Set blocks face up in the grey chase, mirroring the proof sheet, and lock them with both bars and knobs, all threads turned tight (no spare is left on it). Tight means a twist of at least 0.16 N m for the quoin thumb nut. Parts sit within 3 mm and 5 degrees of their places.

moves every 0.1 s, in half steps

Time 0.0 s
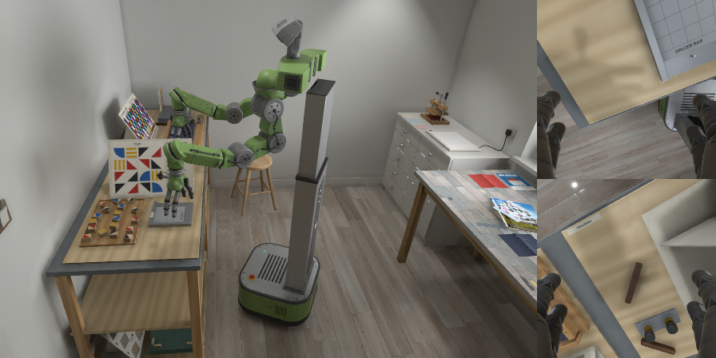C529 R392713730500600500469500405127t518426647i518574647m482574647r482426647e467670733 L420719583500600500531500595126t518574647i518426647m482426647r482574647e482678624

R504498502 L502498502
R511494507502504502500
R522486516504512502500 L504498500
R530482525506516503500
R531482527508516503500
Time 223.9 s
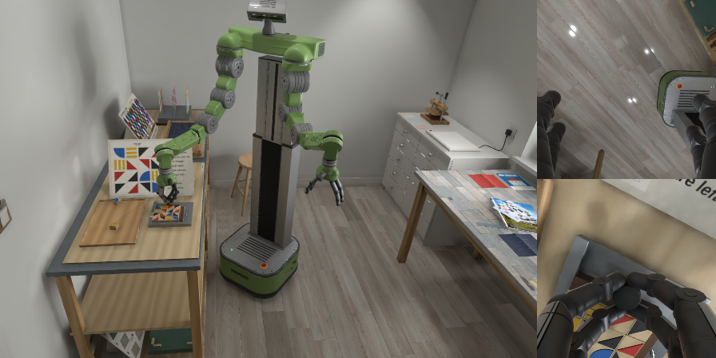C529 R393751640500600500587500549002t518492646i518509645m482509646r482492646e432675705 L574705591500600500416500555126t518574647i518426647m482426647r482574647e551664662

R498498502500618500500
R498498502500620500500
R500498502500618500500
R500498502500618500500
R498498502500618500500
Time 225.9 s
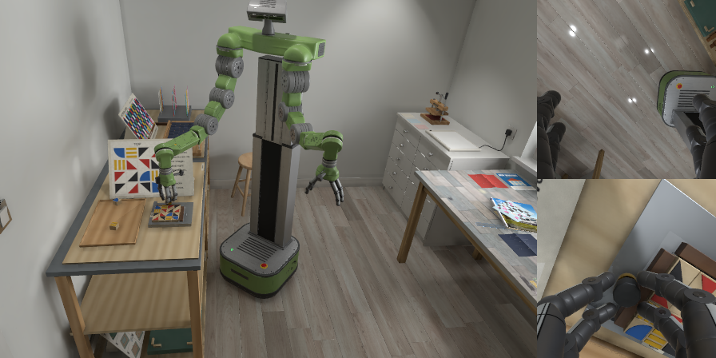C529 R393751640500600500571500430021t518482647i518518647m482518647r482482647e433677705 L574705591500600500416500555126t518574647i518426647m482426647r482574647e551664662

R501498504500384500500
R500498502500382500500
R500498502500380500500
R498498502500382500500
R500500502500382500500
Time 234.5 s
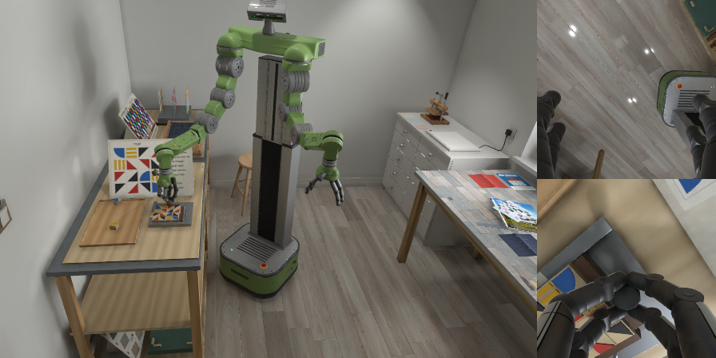C529 R393752640500600500557500582000t519493646i518507645m482508646r482493646e432675705 L575705591500600500416500555126t518574647i518426647m482426647r482574647e551665662

R498498502500606502500
R498498502500606502500
R498498502500604500500
R498498502500598500500
R498498502500590500500
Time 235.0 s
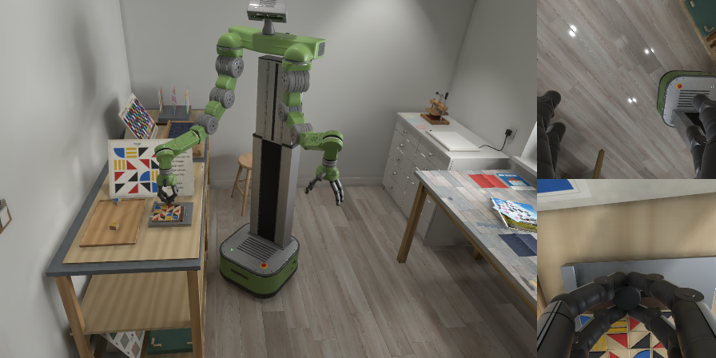C529 R393752640500600501600500501000t519494646i518508645m482508646r482493646e433676705 L574705591500600500416500555126t518574647i518426647m482426647r482574647e551665662

R498498502498572500500
R498498502498552500500
R498498502500544500500
R498498502500542500500
R498496502500540500500
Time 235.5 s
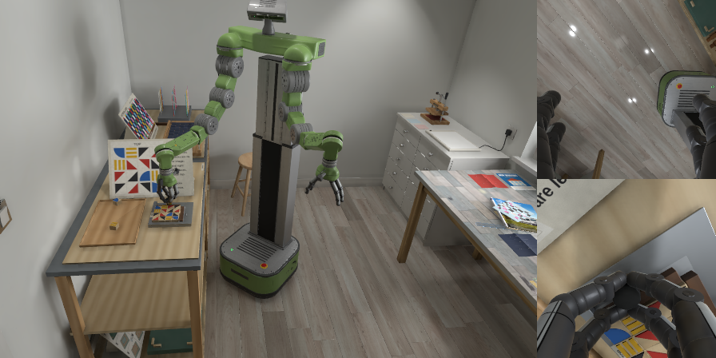C529 R393752640500600500589500454000t519494646i518508645m482508646r482493646e433676705 L574705591500600500416500555126t518574647i518426647m482426647r482574647e551665662

R498496502500542500500
R498498502500542500500
R498496502498542500500
R498496502498542500500
R498496502500542500500
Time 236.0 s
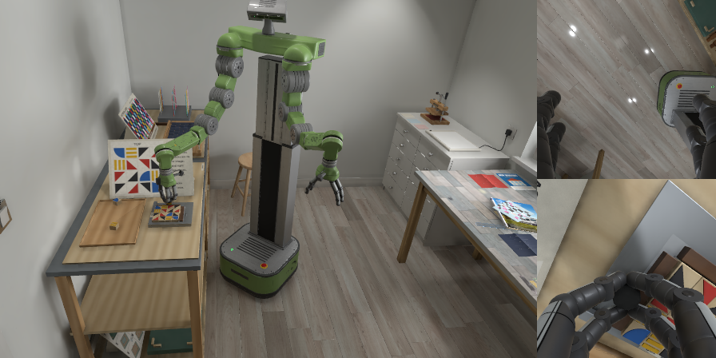C529 R393752640500600500564500423000t519493646i518507645m482508646r482494646e433677705 L574705591500600500416500555126t518574647i518426647m482426647r482574647e551665662

R498496502500542500500
R498496502498542500500
R498496502498542500500
R498496502500542500500
R498496502500532502500
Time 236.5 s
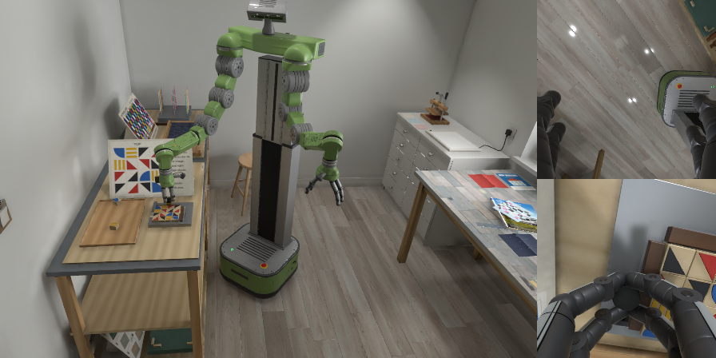C529 R393752640501600501532500405000t519493646i518505645m482508646r482494646e432677705 L574705591500600500416500555126t518574647i518426647m482426647r482574647e551665662

R498498502498486500500
hold
R499498504
hold
hold
R501498504500510502500t499508496i500489495m500488494r500513494
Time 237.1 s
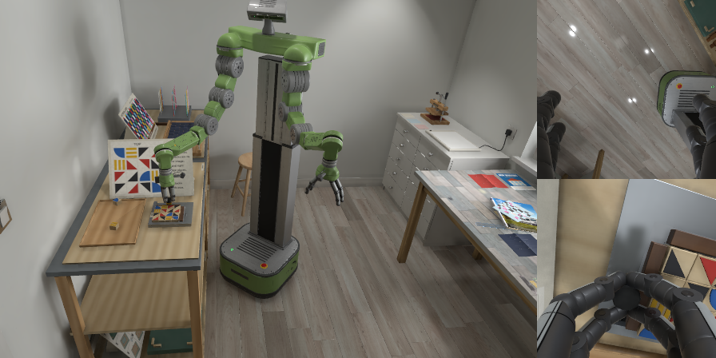C529 R393752640501600500540500408000t519494646i518506645m482507646r482494646e432677705 L574705591500600500416500555126t518574647i518426647m482426647r482574647e551665662

R501498504500520502500i500488495m500487494r500514493
R499498504500524500500
R501498504500500500500
hold
hold
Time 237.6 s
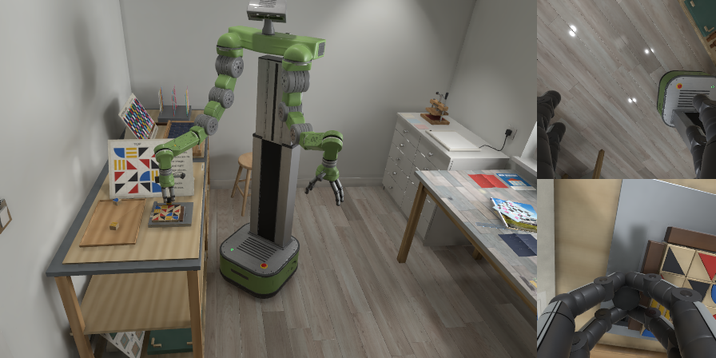C529 R393752640501600500535500406000t519493646i518505645m482508646r482494646e432677705 L574705591500600500416500555126t518574647i518426647m482426647r482574647e551665662

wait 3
Rt500506497i500492496m500489495r500511494
Rt500498499i500501499m500499498r500501498
Rt500490500i500511501m500508500r500490500
Rt499488501i500513502m500511501r500487501
Rt499490502i500516503m500512502r500485502
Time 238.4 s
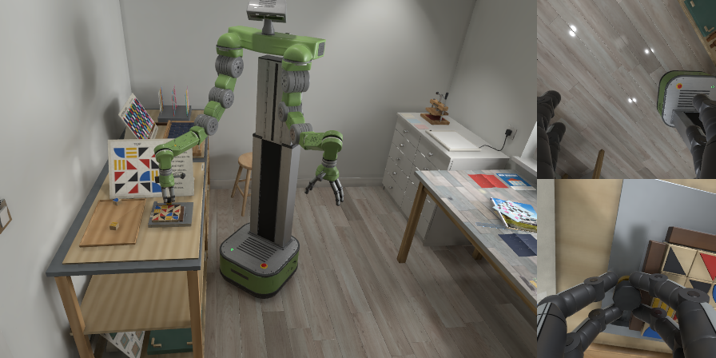C529 R393752640501600500534500406016t519483646i518514646m482515646r482485646e432677705 L574705591500600500416500555126t518574647i518426647m482426647r482574647e551665662

Rt500496501i500513503m500510502r500489502
Ri500504500m500503500r500497500
Ri500499500m500499500
R498484500r500502500
R498460502t500499500i500499500m500499500r500500501
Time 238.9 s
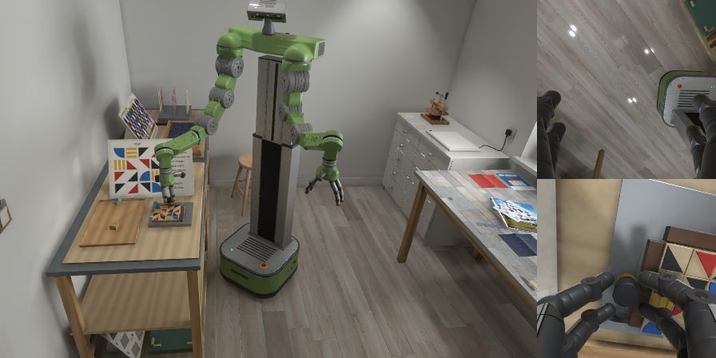C529 R393749639500600500534500406024t519481647i518520647m482520647r482480647e433677705 L574705591500600500416500555126t518574647i518426647m482426647r482574647e551665662

R496442513501500504500t500498500i500502500m500502500r500498500
R490434526502502510500i500502500
R481428546503504516500
R472424562504502522500
R467428566504496522500
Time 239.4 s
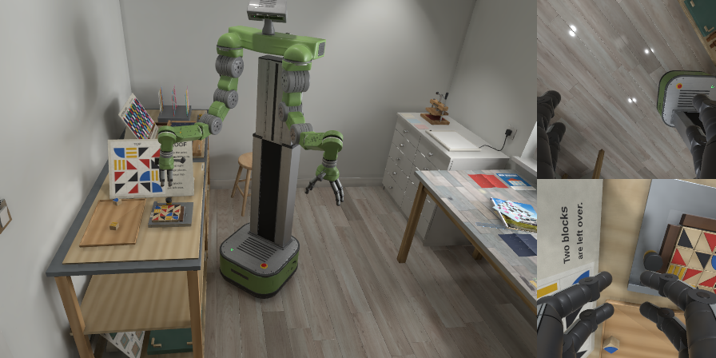C529 R388730650486599501533505406027t519479647i518522647m482522647r482478647e437680713 L574705591500600500416500555126t518574647i518426647m482426647r482574647e551665662

R466430563505492515500
R467432558506486509500
R468432552505480503500
R466430552504472499500
R465426557504464497500
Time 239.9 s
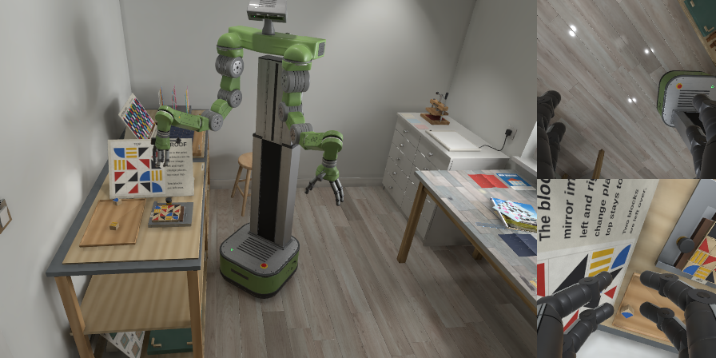C529 R379712664481598499550509414027t519479647i518522647m482522647r482478647e437677720 L574705591500600500416500555126t518574647i518426647m482426647r482574647e551665662

R465428557503460495500
R469434554501462496500
R472444551502464498500
R474452549500468500500
R475458547500470502500
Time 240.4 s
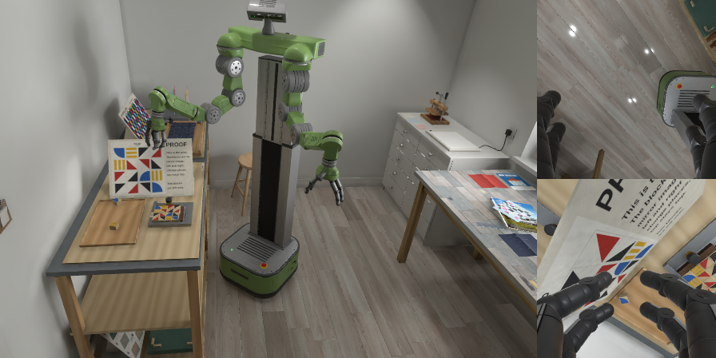C529 R371696678484598493576508435027t519479647i518522647m482522647r482478647e434669726 L574705591500600500416500555126t518574647i518426647m482426647r482574647e551665662

R476462549500470502500
R478466548499472504500
R478472548499474504500
R479478546499476504500
R479484544499480504500
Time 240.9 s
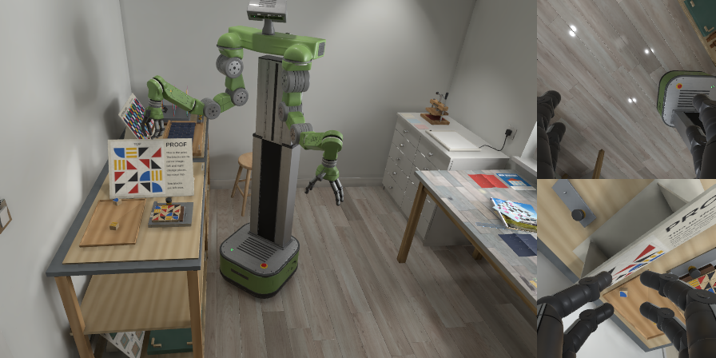C529 R365688690483598487590510457027t519479647i518522647m482522647r482478647e433665732 L574705591500600500416500555126t518574647i518426647m482426647r482574647e551665662

R480490540499482504500
R480492538499482504500
R478496540499482504500
R477502542496480503500
R477506542496480503500
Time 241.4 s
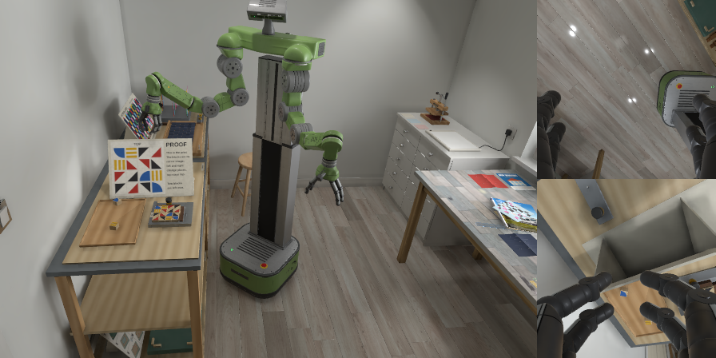C529 R358687700482597482596513473027t519479647i518522647m482522647r482478647e432665736 L574705591500600500416500555126t518574647i518426647m482426647r482574647e551665662

R476512540498482502500
R474520539498482500500
R472526537498482500500
R468538536502480500500
R466552536504476499500
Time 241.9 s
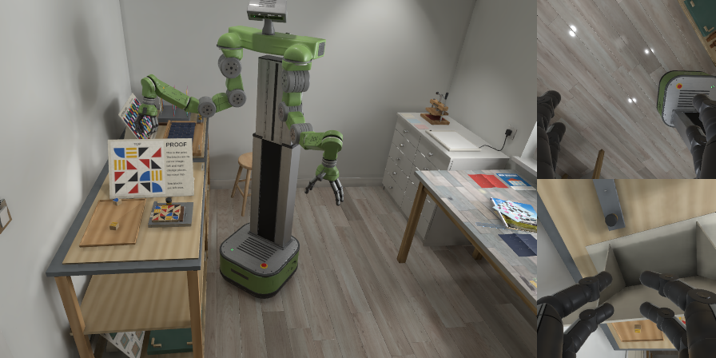C529 R351695710487597478599512492027t519479647i518522647m482522647r482478647e428666740 L574705591500600500416500555126t518574647i518426647m482426647r482574647e551665661

R465570534508472499500
R463586531512470498500
R462600525514466498500
R465610518518466497500
R468612514520466497500
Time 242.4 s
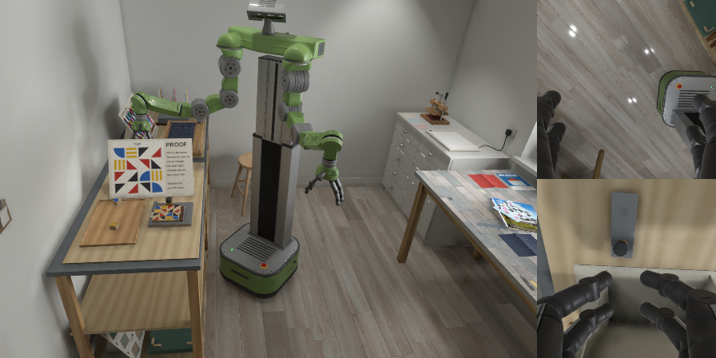C529 R340722717497599488597506524027t519479647i518522647m482522647r482478647e419669740 L574705591500600500416500555126t518574647i518426647m482426647r482574647e551665661

R471606509520466497500
R479586506518472497500
R487560504512482500500
R492534503506490501500
hold
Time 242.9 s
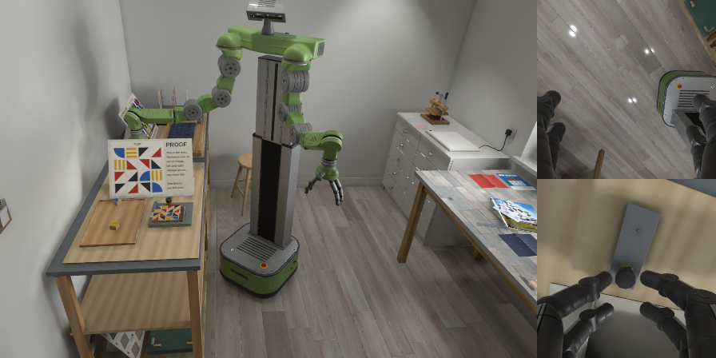C529 R336740718501600499591499542027t519479647i518522647m482522647r482478647e410669736 L574705591500600500416500555126t518574647i518426647m482426647r482574647e551665662

hold
hold
hold
R502500500
hold
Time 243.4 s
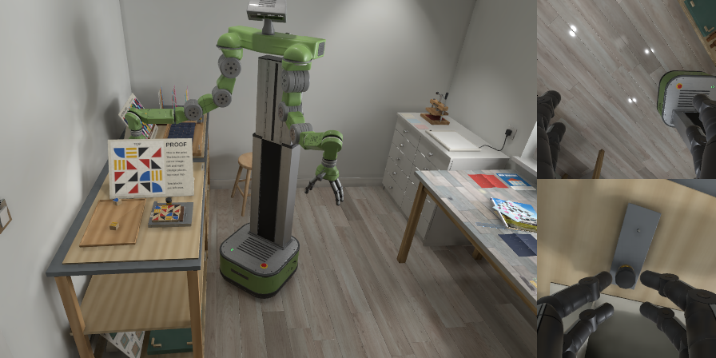C529 R336740718500600499591500542027t519479647i518522647m482522647r482478647e410670736 L574705591500600500416500555126t518574647i518426647m482426647r482574647e551665662

R504502499
hold
hold
R500500502
R500516502
R498532502
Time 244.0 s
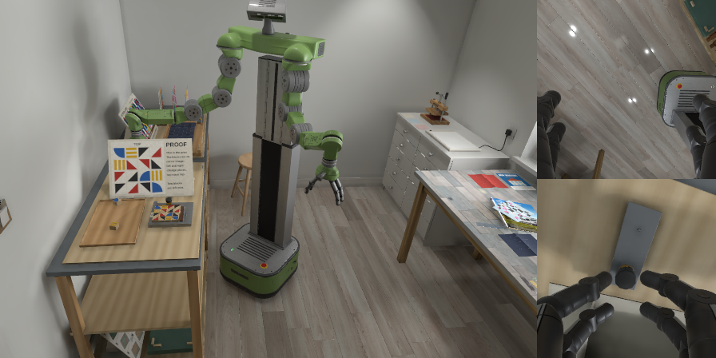C529 R336741718501600499591500542027t519479647i518522647m482522647r482478647e410670736 L574705591500600500416500555126t518574647i518426647m482426647r482574647e551665662

R498538502502500502500
R498538502
R500534502
R502528502t500503500i500497500m500497500r500503500
R502514502t500506500i500494500m500495500r500505500
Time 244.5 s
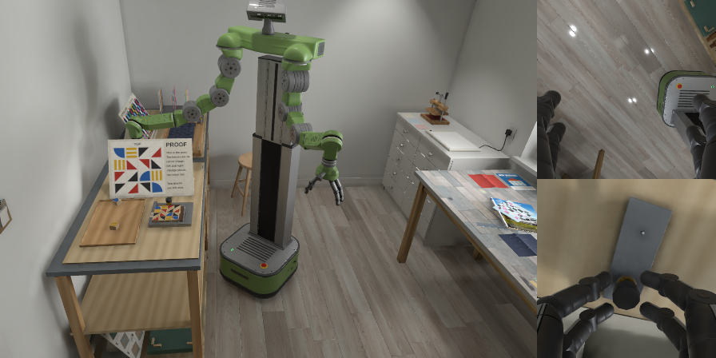C529 R336751718500600500591499542026t519479647i518521647m482521647r482479647e409671736 L574705591500600500416500555126t518574647i518426647m482426647r482574647e551665662

Rm500495500r500505500
Rt500506500i500494500m500495500r500505500
Rt500506500i500494500m500495500r500505500
Ri500494500m500495500r500505500
Rm500495500r500505500
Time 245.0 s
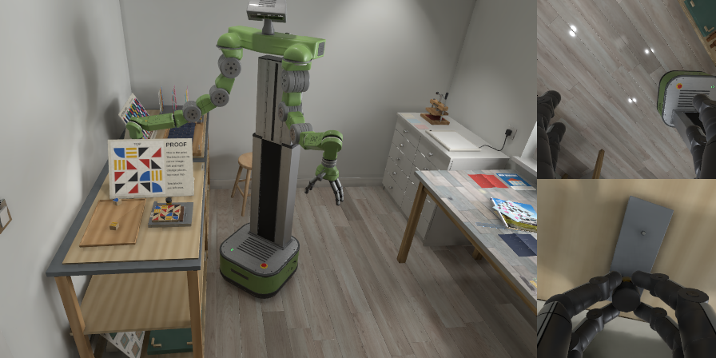C529 R336752718500600500591500542008t519489647i518512647m482514647r482486647e409672736 L574705591500600500416500555126t518574647i518426647m482426647r482574647e551665662

R500500502t500503499i500496498m500496498r500504498
R500496502t500501500i500499500m500497500r500504500
R500480502m500497500
R502462502m500497500r500503500
R502440500r500504499
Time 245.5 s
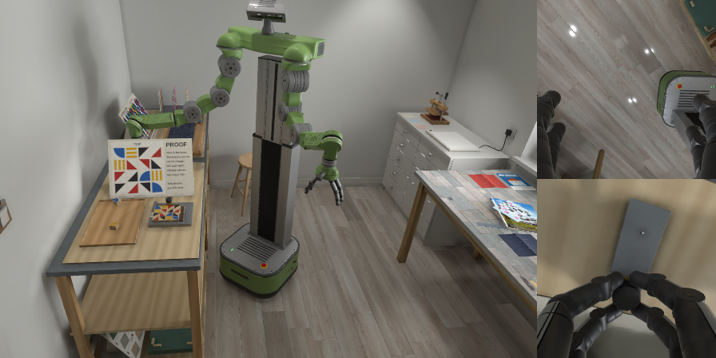C529 R335748718500600500591500542005t519490647i518511647m482511647r482488647e410671736 L574705591500600500416500555126t518574647i518426647m482426647r482574647e551665662

R506422499498496502500m500497499
R512402496499486508500t499500499i500499499
R521390492500476514500m500497498
R526382487499472516500m500496498r500503498
R530380485499470516500
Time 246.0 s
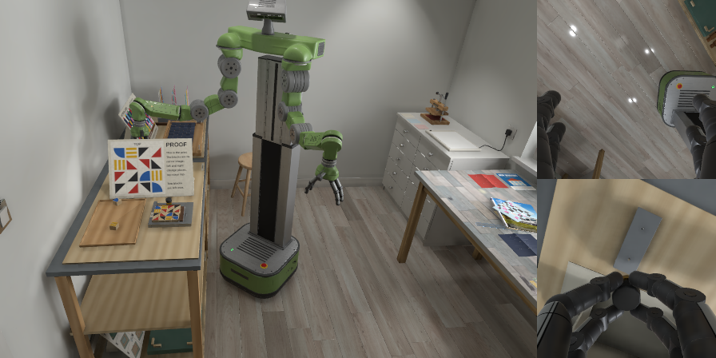C529 R339722716489599498583510555005t518490646i518510647m482511647r482489647e420670737 L574705591500600500416500555126t518574647i518426647m482426647r482574647e551665662

R531380481501468518500r500503498
R533384476503466518500t500501500
R534398472503466516500r500504499
R533412468503468516500t500502499i500496498m500495498r500505498
R531432468502470512500t500505498i500492497m500492497r500508497
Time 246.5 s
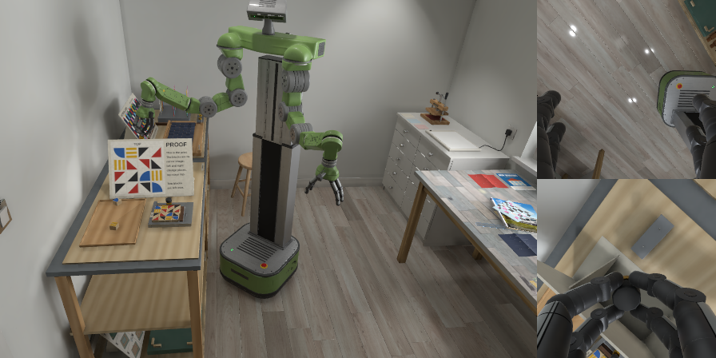C529 R347693709473596494560522577004t518490646i518510646m482510646r482490646e430664737 L574705591500600500416500555126t518574647i518426647m482426647r482574647e551665662

R529450469502472510500
R529464467501474508500
R527474467503476508500
R525484469503478506500e520484499 Le500502500
R524490472503480504500
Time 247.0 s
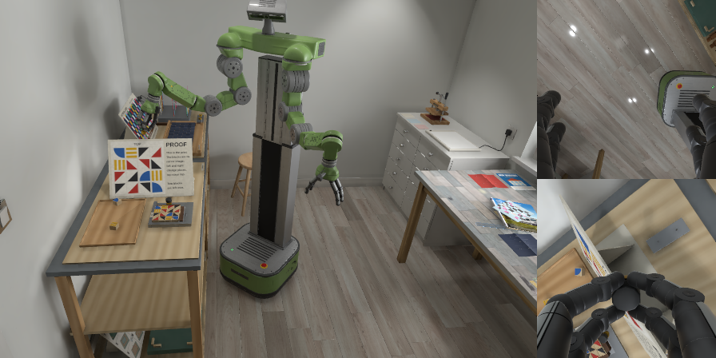C529 R355684700467594489538523590002t519491646i518509646m482509646r482491646e436661736 L574705591500600500416500555126t518574647i518426647m482426647r482574647e551665661

R529494465503476504500e512504496
R530500460503474504500e511514492
R520500474500482502500t500503499i500494498m500494498r500506498e507508495
R507498493e504500497
Re500500498
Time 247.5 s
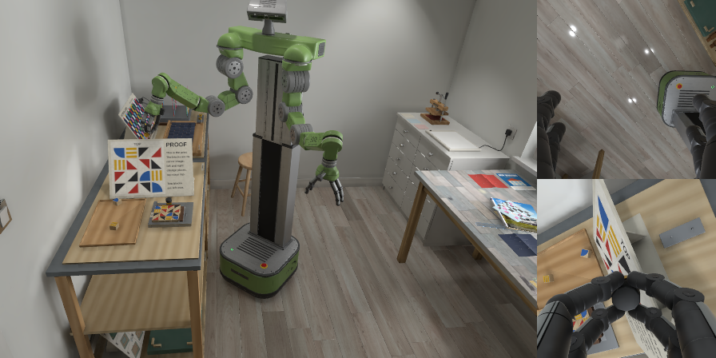C529 R360683692467593486522522595002t519491646i518509646m482509646r482491646e439663736 L574705591500600500416500555126t518574647i518426647m482426647r482574647e551665661

Ri500495498m500495498r500506498
R502500500500498500500t500502500i500497499m500497499r500504499
R518504477502484502500t500501500i500498499m500498499r500503499
R534510452505470503500
R543516440505462505500i500499499m500499499r500502499
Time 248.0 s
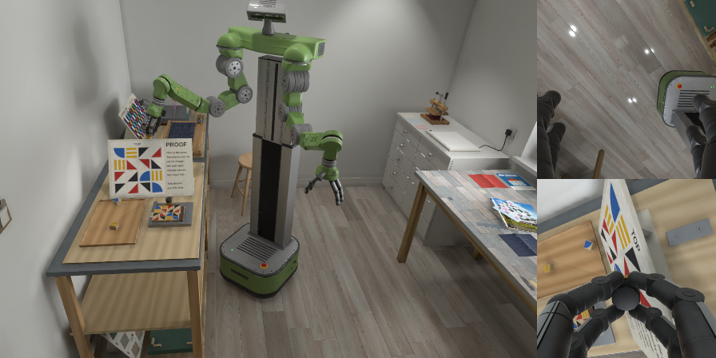C529 R364684686468593483510521597003t519490647i518509646m482509646r482490647e440663735 L574705591500600500416500555126t518574647i518426647m482426647r482574647e551665661

R545522440507460503500
R543526442507462503500
R541528442507462503500i500499500m500499500
R541532444506462501500
R542534446506462499500t499500500
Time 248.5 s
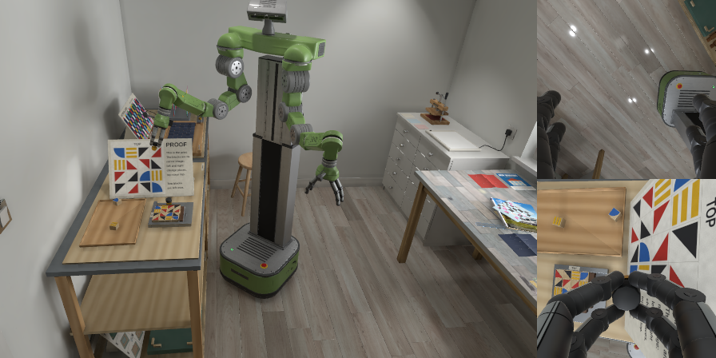C529 R376692669472594479474513596004t519491646i518510647m482510647r482490647e443665732 L574705591500600500416500555126t518574647i518426647m482426647r482574647e551665661

R542540446508460501500r500501500
R542542446508460501500
R541542453508464499500
R537538457506468499500
R536538459508468497500
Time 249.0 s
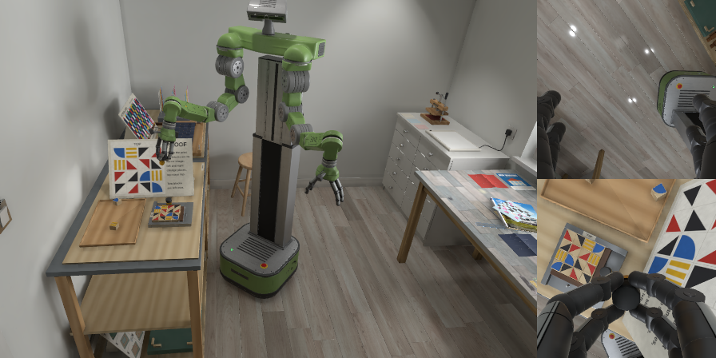C529 R387704655480596479442506581004t518490647i518510647m482510647r482490647e444667727 L574705591500600500416500555126t518574647i518426647m482426647r482574647e551665661

R536542461510466496500
R540548459510462496500
R545554454510460496500
R548560449511456494500
R552566445513450494500
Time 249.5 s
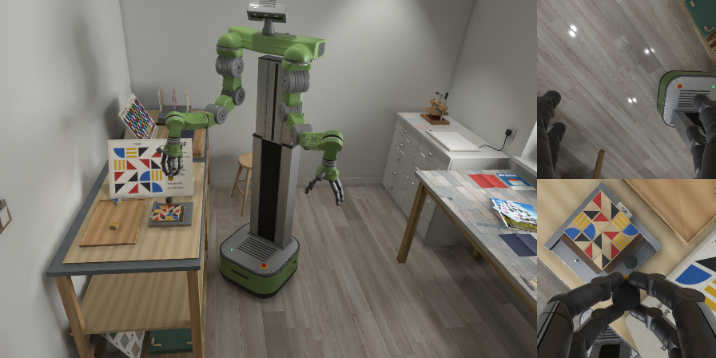C529 R399718642491598485417501555004t518490647i518510647m482510647r482490647e442668718 L574705591500600500416500555126t518574647i518426647m482426647r482574647e551665661

R557570440515448493500
R558570437515446493500
R554562436513448496500
R548554437512452496500
R536546449508462499500
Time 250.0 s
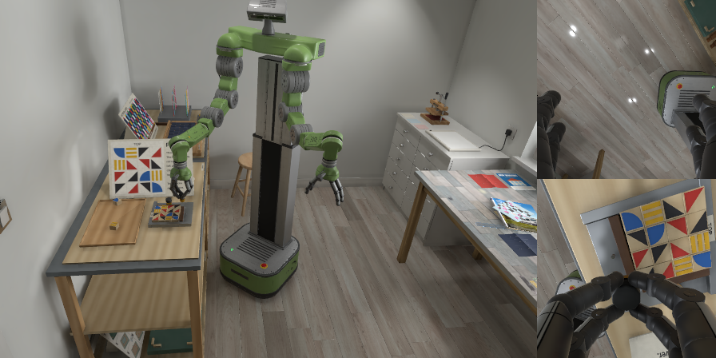C529 R415737625500600498400500509004t518490647i518510647m482510647r482490647e441663698 L574705591500600500416500555126t518574647i518426647m482426647r482574647e551665661

R525540465502474500500
R514538486498488500500
R502536500
R499522504498500500500
R496504503
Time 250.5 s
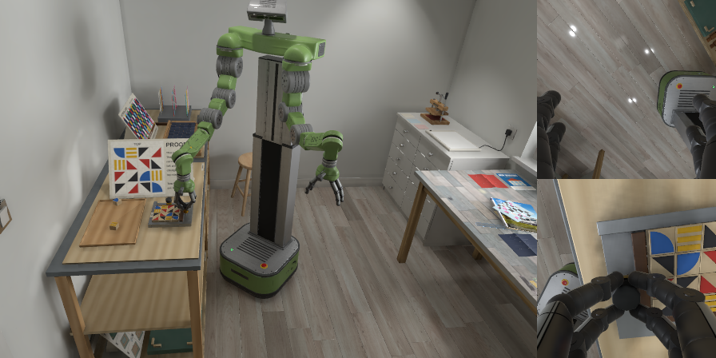C529 R418747620500600500400500497004t518490647i518510647m482510647r482490647e440662691 L574705591500600500416500555126t518574647i518426647m482426647r482574647e551665662

hold
hold
hold
hold
R499496504
